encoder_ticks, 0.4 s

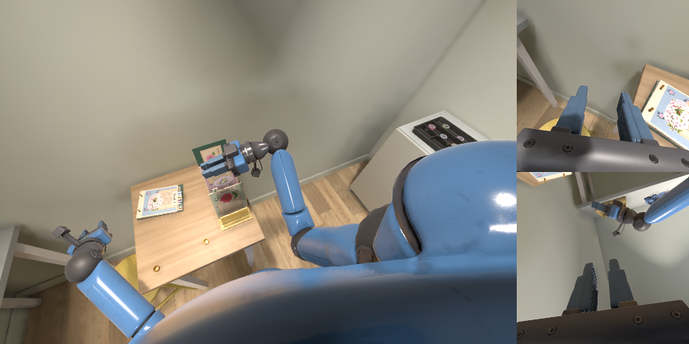R joints -1 10 121 75 -96 -46, 458 4 1140, 8 96 -26, -99 9 5, 20. L joints 32 -9 116 10 -52 165, 499 442 939, 76 32 -56, 35 -94 -5, 42. Torso joints 706. Base. Camera 96 -25 1620, 52 -20 -83, -36 -93 0
2039,2156,3428,2904,957,1521,20,2413,1944,3371,2163,1452,3923,42,706,0,0,2048

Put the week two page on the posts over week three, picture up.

2117,2163,3321,2795,811,1390,20,2413,1944,3371,2162,1453,3923,42,706,0,0,2048
